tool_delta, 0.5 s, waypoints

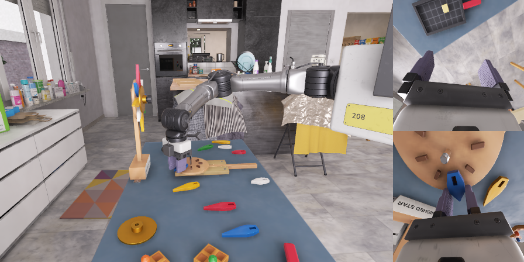R -72 358 726, -1 100 1, 75 1 -66, 28. L 308 110 203, -24 95 20, 60 -2 80, 94. Base. Camera 1159, 0 30 95, 100 1 0

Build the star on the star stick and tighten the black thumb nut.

R500500505500500500515 L500500500 B500500500
